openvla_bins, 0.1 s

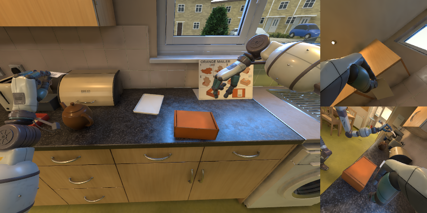R 321 -61 646, 0 83 56, -100 3 -3, 15, tips 21 33 153, 23 83 155, 9 54 93. L -475 -126 516, -11 -62 78, -2 78 62, 0, tips 22 -50 153, 25 -66 155, 9 -56 78. Base. Head 0 34. Camera 489, 0 -83 -56

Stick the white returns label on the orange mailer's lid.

128 128 128 128 128 128 34 128 128 128 128 128 128 128 128 128 145 131 125 122 131 129 1 128 128 128 128 128 128 128 128 128 128 128 128 128 128
